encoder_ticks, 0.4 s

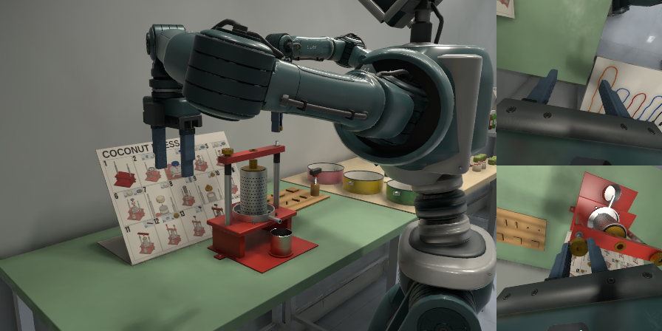R joints 115 45 -99 117 -71 91 -120, 383 -160 310, 1 0 -100, -17 99 0, 27. L joints 115 66 -101 113 -76 97 -64, 400 300 302, 0 0 -100, -94 35 0, 70. Torso joints 436. Base. Camera -38 929 485, 41 -88 -24, -91 -42 0
3357,2564,927,3374,1246,3080,687,27,3358,2798,897,3334,1182,3149,1323,70,436,0,0,2048

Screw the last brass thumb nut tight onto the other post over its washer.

3332,2566,914,3386,1216,3058,694,21,3358,2798,897,3334,1182,3149,1323,70,436,0,0,2048
